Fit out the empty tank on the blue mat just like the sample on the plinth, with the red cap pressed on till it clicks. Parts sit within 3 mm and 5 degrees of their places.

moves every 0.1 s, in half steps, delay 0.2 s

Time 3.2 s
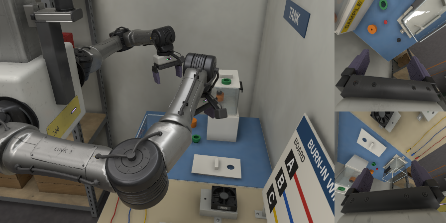C530 R521607416501599515422511438094e485584339 L501616516510599497411507454094e445589578

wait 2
R500496500
R500492500e500492500 Le499494501
R500488500e500488500 L500502500e496488501
R500486500e500486500 Le496484501
R500484500e500484500 Le496484501
R500480500e500480500 Le496482501
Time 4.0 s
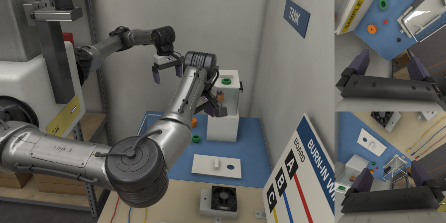C530 R521606416501599515422511438094e485582339 L501616516510599497411507454094e444588578

R500476500e500476500 Le496478501
R500474500e500472500 Le496474501
R500472500e500470500 Le494472503
R500468500e500468500 Le496470501
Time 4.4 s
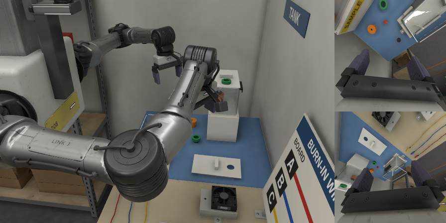C530 R521601416501599515422511438094e485578339 L501616516510599497411507454094e443584578

R500464500e500466500 Le496470501
R500462500e500464500 Le496470501
R500460500e501464501 Le496470501
R500458500e501462501 Le497468500
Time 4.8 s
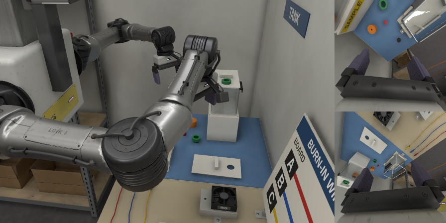C530 R521595416501599515422511438094e485572339 L501616516510599497411507454094e442578579

R500458500e500458500 Le497466500
R500456500e500456500 Le500464500
R500456500e500456500 Le500464500
R500460500e500458500 Le500466500
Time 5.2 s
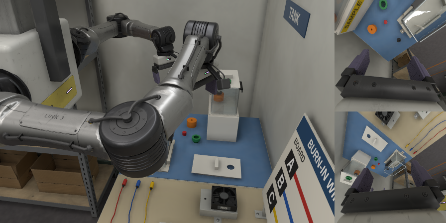C530 R521586416501599515422511438094e485564339 L501616516510599497411507454094e442572579

R500462500e500460500 Le501468499
R500460500e500462500 Le501470499
R500460500e500460500 Le501470499
R500458500e500458500 Le503468497
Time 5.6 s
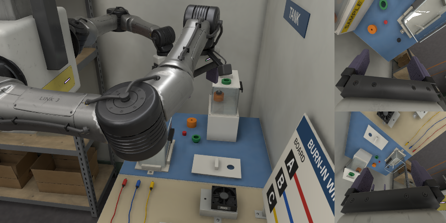C530 R521577416501599515422511438094e485555339 L501616516510599497411507454094e442565579

R500458500e500456500 Le504466499
R500458500e500460500 Le504470499
R500466500e500466500 Le503476497
R500462500e500462500 Le503474497
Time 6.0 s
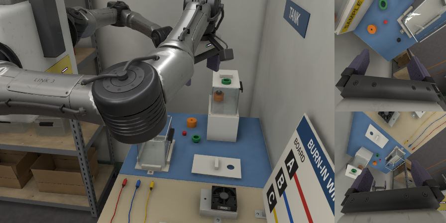C530 R521568416501599515422511438094e485546339 L501616516510599497411507454094e443558578

R500458500e500456500 Le506468497
R500458500e500458500 Le506470497
R500460500e500462500 Le506474497
R500462500e500464500 Le504476496
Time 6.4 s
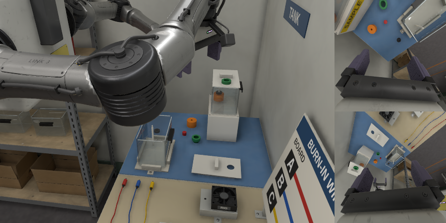C530 R521560416501599515422511438094e485538339 L501616517509600497411507454094e444552578

R500464500e500462500 Le504474496
R500464500e500458500 Le506470494
R500464500e499458499 Le509470494
R500466500e500464500 Le507476496
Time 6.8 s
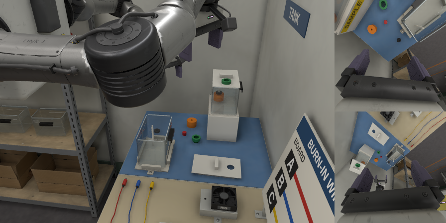C530 R521552416501599515422511438094e485530339 L501616517510599497411507454094e445547577

R500470500e500468500 L500498500e504480496
R500472500e500472500 Le503484497
R500474500e500474500 Le503484497
R500478500e500480500 Le503488497
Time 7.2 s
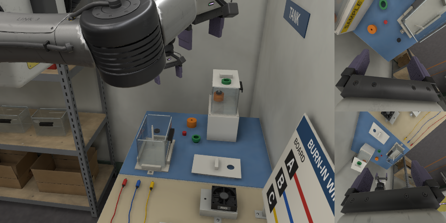C530 R521545416501599515422511438094e485522339 L501616516510600497411507454094e446542576

R500480500e500480500
R500486500e500484500 L500498500e501492499
R500488500 Le501492499
R500490500
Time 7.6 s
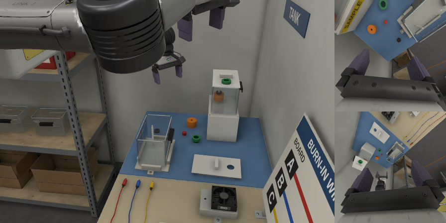C530 R521541416501599515422511438094e485517339 L501616516510599497411507454094e447539575

hold
R500498500
hold
hold
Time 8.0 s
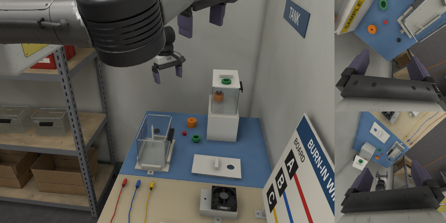C530 R521539416501599515422511438094e485516339 L501616516510599497411507454094e447538575

hold
L515528507500504500470
L534558515500508503500
L546584522501514504500
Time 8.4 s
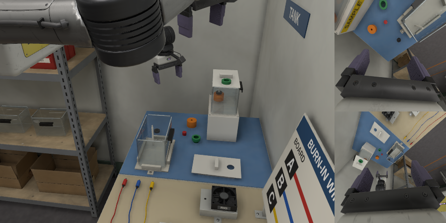C530 R521539416501599515422511438094e485515339 L501616516510599497411507454094e447538575

L552594525501518504500
L553600526503522503500
L553600526504522504500
L555600528504522504500
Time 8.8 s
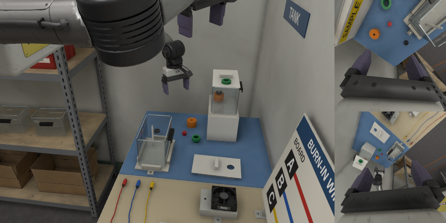C530 R521539416501599515422511438094e485515339 L511634521506600497407504464082e453547570

L555600528504522504500
L552600525503524503500
L548598523503522503500
L535586519503516503500
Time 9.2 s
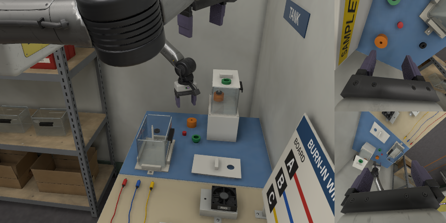C530 R521539416501599515422511438094e485515339 L522655527502600498402501480064e461560560

L522568512
L510540504501504499500
L504514501501502499500
hold
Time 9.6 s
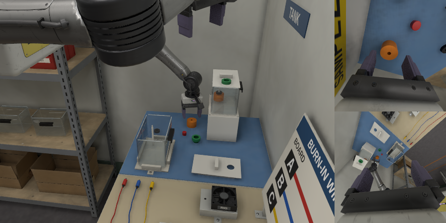C530 R521539416501599515422511438094e485515339 L528672530499600499401499490064e468571546

hold
L500514500
L501530501
L501534499
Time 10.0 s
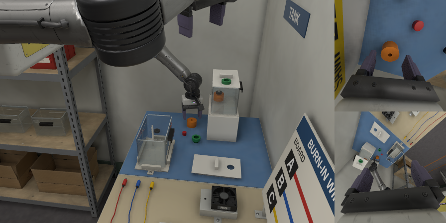C530 R521539416501599515422511438094e485515339 L528672530500600500400500490064e468573545

L501528499500500500475
L501518501
L500508500
hold
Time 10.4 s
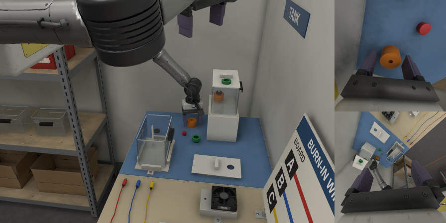C530 R521539416501599515422511438094e485515339 L529679530500600500400500490064e469577540

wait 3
L500500500500500500493
L500500500500500500504
hold
hold
L494472494500494500500
L487444487500486500500
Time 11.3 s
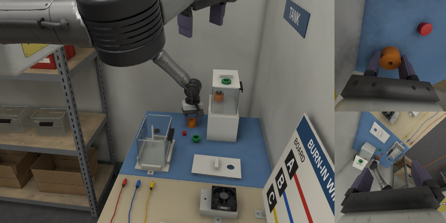C530 R521539416501599515422511438094e485515339 L529679530500600500400500490045e470577539

L479430484500476500500
L472434477500468500500
L468438470500464500500
L466440468499462501500
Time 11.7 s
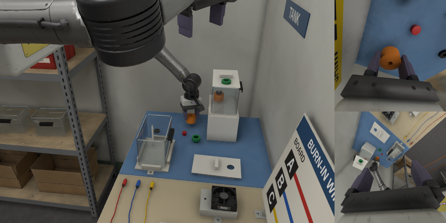C530 R521539417502599515422511438094e485515339 L526670528500600500402500481045e467571547

L465442470499462501500
L465442470500462500500
L465444467500462500500e487470527
L464448466499462501500
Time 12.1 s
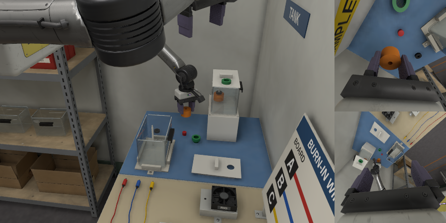C530 R521539416501599515422511438094e485515339 L520657522500600500410500456045e462564556

L461452466499464501500
L457456461499464501500
L454462458501462501500
L451468455501462501500
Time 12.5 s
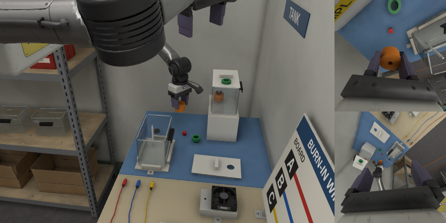C530 R521539416501599515422511438094e485515339 L512646515501600500425500433045e459559562

L450476454500462500500
L448484453500462500500
L447492451499462501500
L446496450499464501500
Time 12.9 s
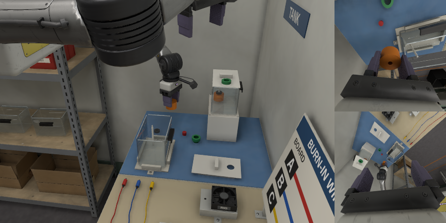C530 R521539416501599515422511438094e485515339 L502639506501600500446501416045e456558564

L446502450500464500500
L446508450500466500500
L454518456500474500500
L462526467500484500500
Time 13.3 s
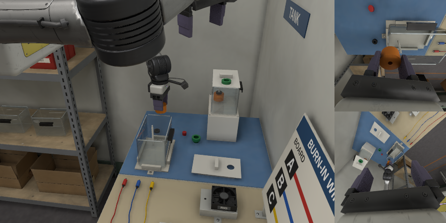C530 R521539416501599515422511438094e485515339 L491638495500600500470500404045e455562562

L479520481
hold
L500500500
hold
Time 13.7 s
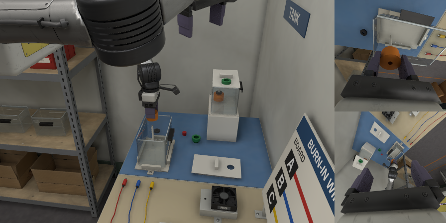C530 R521539416501599515422511438094e485515339 L483642488500600500483500401045e453568559

L500502500
L500516500
L499532501
L499542501
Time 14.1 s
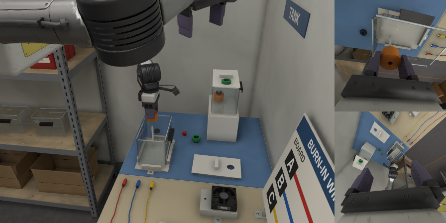C530 R521539416501599515422511438094e485515339 L483643488500600500483500401045e453569559

L500540500e503512489
L500540500
L500540500
L499542501
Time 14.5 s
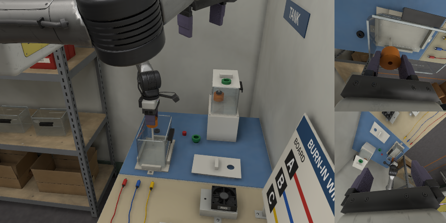C530 R521539416501599515422511438094e485515339 L483651488500600500483500401045e453571557

L500540500
L500540500
L500536500
L500522500
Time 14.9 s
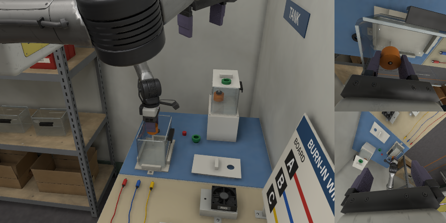C530 R521539416501599515422511438094e485515339 L483659488500600500483500401045e453575554

L500508500
hold
hold
L500500500500498500510
